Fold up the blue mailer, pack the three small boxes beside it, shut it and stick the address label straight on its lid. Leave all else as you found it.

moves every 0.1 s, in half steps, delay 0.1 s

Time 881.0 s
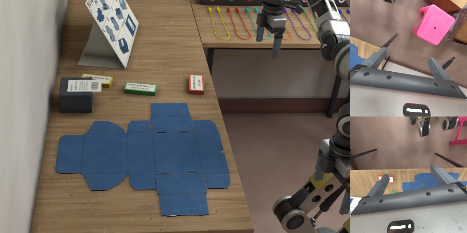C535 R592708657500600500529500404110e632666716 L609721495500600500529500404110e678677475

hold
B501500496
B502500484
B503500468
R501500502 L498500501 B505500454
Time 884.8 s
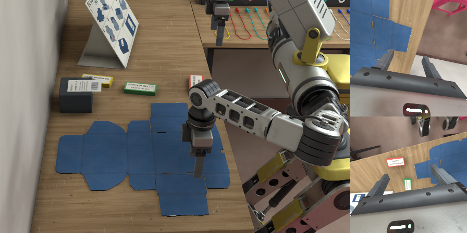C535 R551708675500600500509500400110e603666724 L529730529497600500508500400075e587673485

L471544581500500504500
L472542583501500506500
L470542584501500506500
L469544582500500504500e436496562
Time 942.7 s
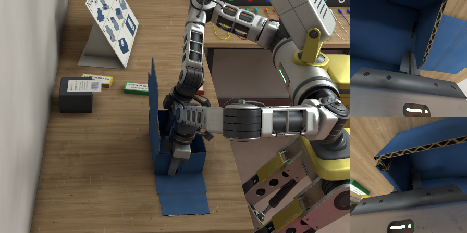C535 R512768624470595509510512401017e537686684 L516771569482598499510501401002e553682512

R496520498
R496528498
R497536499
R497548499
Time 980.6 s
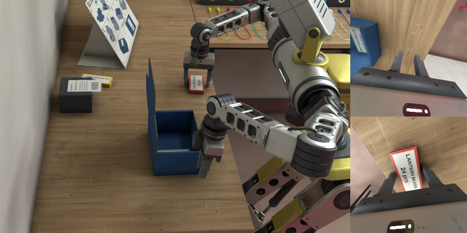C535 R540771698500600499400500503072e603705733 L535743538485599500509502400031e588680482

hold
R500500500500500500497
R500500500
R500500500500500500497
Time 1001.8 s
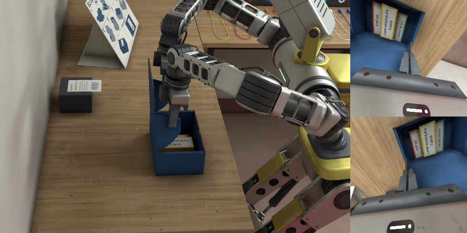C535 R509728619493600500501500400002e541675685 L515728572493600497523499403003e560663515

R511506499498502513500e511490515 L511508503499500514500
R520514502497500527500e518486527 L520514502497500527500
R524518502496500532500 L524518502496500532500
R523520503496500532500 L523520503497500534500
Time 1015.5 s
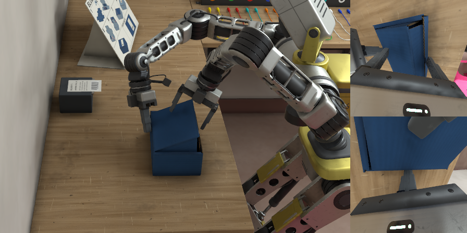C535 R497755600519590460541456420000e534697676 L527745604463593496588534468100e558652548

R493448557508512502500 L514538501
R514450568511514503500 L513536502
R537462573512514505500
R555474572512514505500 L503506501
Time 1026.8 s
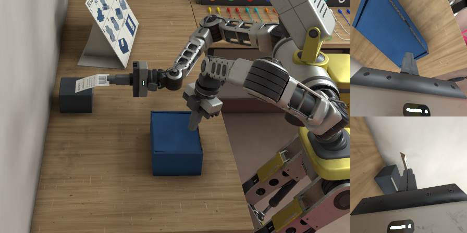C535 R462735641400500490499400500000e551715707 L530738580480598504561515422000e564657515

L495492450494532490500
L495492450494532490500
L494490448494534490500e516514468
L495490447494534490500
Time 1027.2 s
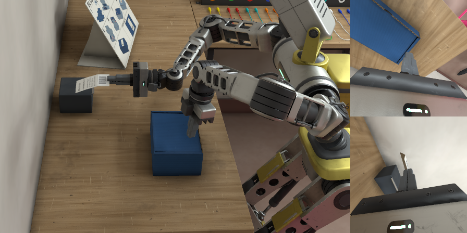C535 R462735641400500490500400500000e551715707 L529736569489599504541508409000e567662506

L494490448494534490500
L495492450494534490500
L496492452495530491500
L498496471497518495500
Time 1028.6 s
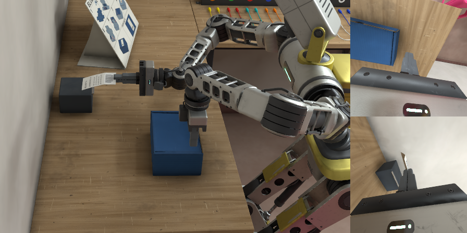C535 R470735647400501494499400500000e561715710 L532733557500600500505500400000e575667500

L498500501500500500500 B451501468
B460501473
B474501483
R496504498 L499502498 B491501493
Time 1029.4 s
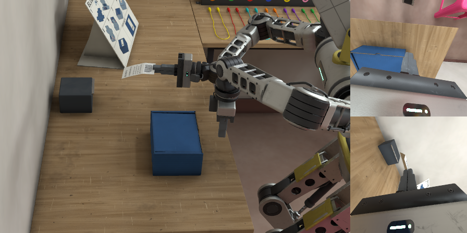C535 R499735664400500504500400500000e596715716 L551733568500600500494500400000e587667507

hold
R524504461500498500500 L459500526500496500524
R547508420502496499500 L421500552500492500500
R553510407502496499500e464502465 L408502562500492500500
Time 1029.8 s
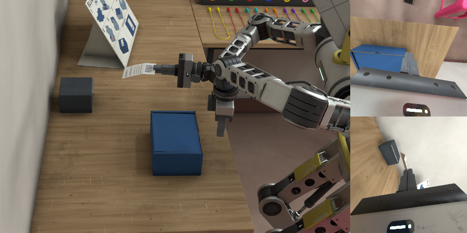C535 R501735660400500504500400500000e595716715 L547733570500600500495500400012e584667509

R554508409501496502500e455488457 L407502560500492500500
R556506408501496502500e449480446 L407500560501492502500
R555510411502496499500e446478434 L408502562501492502500
R551510416502496499500e452486433 L411502558501492502500
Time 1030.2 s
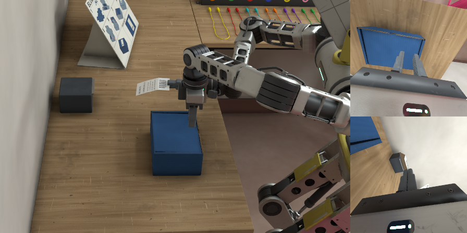C535 R513737640400500500500400499000e586715706 L527733583501600500501500400024e573670529

R548510419501496497500e462504434 L416502555500492500500
R548508415499496494500e463500427 L443500537
R547506409498494492500e464496417 L478500515
R534494402499494494500e469494409
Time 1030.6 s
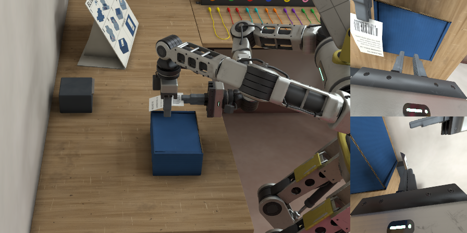C535 R524739621400503497497400499000e576713690 L511733595501600500506500400024e567677550

R517484401499496494500e470472404
R506484430500496496500e481468430 L498500501
R504494470e493484472
R501500497
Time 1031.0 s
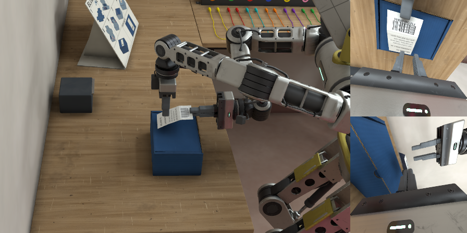C535 R529737601400507494493400499000e570709672 L510733595501600500506500400024e567677550

hold
hold
hold
hold
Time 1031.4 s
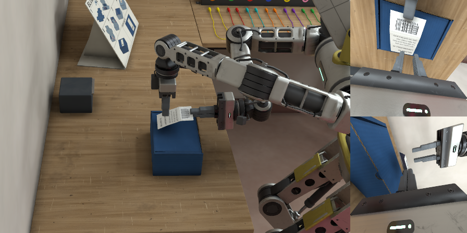C535 R529737601400507493493400499000e570708671 L510733595501600500506500400024e567677550

hold
hold
R498500501
hold
R498500501
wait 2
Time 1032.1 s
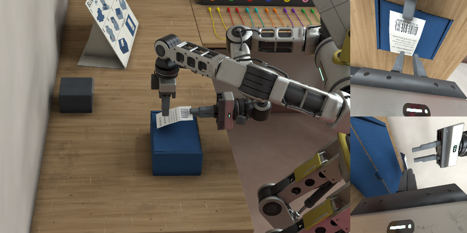C535 R529737601400507493493400499000e570708671 L510733595501600500506500400024e567677550

R503520501 L499524510
R504538502 L497550518
R503540501 L495560524
R500528500 L496554521
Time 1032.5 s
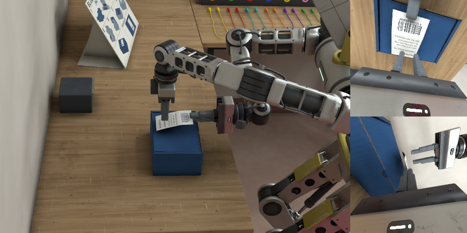C535 R529742602400507493493400499000e571711671 L510740597501600500506500400024e566680552

R500516500 L498544513
R497506499 L499534505
R496500500 L500530500
R496498500 L500528500
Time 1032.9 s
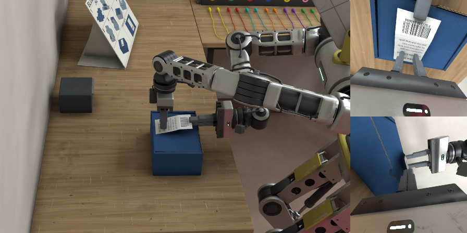C535 R529745601400507493493400499000e571713670 L509749600501600500506500400024e564686555

L499516498
R497500499500500500516 L499514498500500500500
hold
hold
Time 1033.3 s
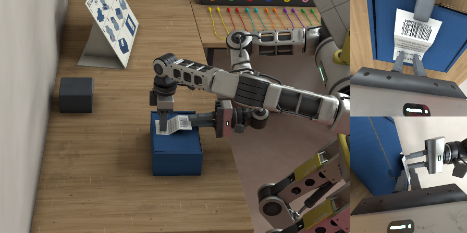C535 R529745602400507493493400499016e571713670 L509751600500600500507500400024e564687554

hold
hold
hold
R504496500500500500510
R512492500
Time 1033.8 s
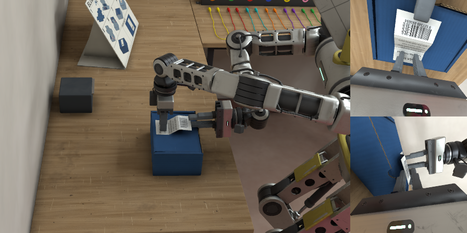C535 R529745602400507493493400499016e571713670 L509751600500600500507500400024e564686554

R529494502
R542496508
R529484534
R504466560500500500527
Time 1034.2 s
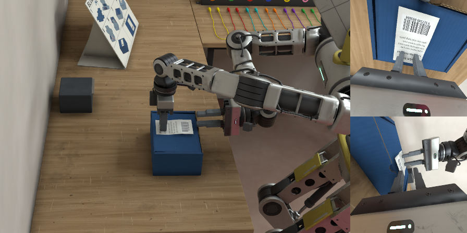C535 R536743603401507493493400499026e571713670 L509751600499600500507500400024e564686554

R493452568
R492448567500500500527 L502510499
R493446564 L502496499
R494450561 L506482499
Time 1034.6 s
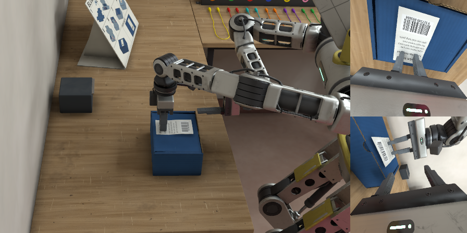C535 R535732618401507493493400499080e573704686 L509751600500600500507500400024e564686554

R498468536 L536480502e507464473
L565494504
R500500500 L549514502
L517528502
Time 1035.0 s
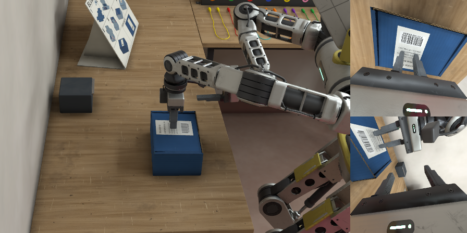C535 R535726624401507493493400499080e578698695 L518749600500600500506500400024e565680549

L501522502
L500506500
L500492500
L507478500
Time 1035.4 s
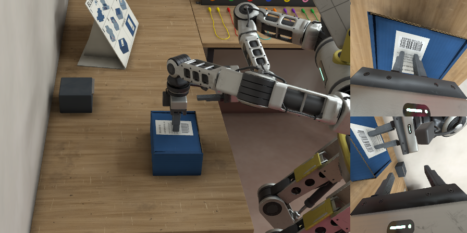C535 R535726624400507493493400499080e578698695 L519751600500600500507500400024e565681548

L539480503
L567498505
L549518502
L516528500
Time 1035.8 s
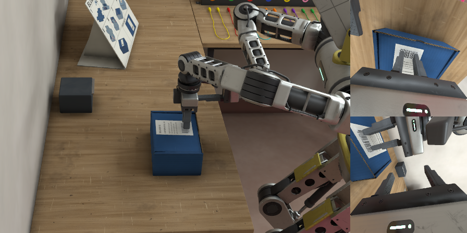C535 R535726624400507493493400499080e578698695 L528749601500600500506500400024e567677543

L502522499
L500502500
L500474500
L501442497500500500540e512468498
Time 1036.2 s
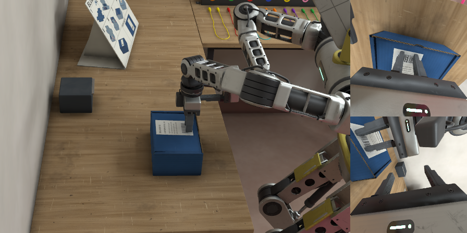C535 R535727624400507493493400499080e578698695 L529751601500600500506500400024e567677542

L501426481500500500540e518460483
L502430464500500500540e519464468
L502432455500500500540
L504436459500500500540
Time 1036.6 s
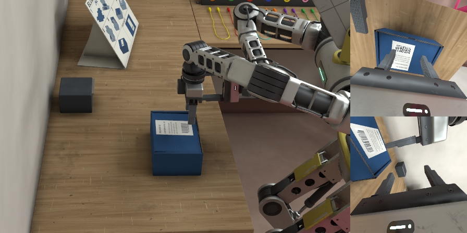C535 R535726624400507493493400499080e578698695 L529736595500600500507500400082e570670539

R500500500 L502462476499500498513
hold
hold
L500500500
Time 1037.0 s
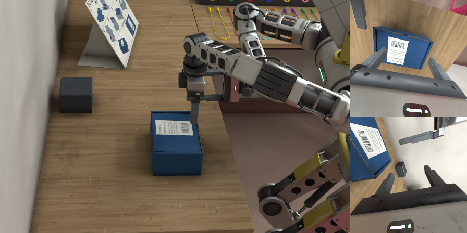C535 R535727624400507493493400499080e578698695 L530729591500600500507500400110e573667534

hold
hold
hold
hold
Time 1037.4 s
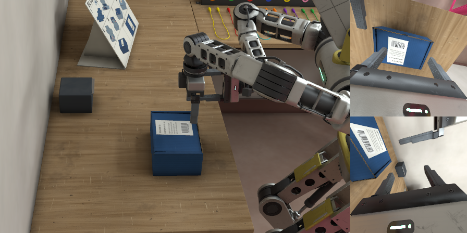C535 R535726624400507493493400499080e578698695 L530729591500600500507500400110e573667534

hold
hold
hold
hold
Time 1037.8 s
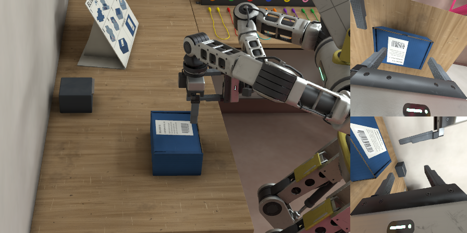C535 R535726624400507493493400499080e578698695 L530729591500600500507500400110e573667534

done
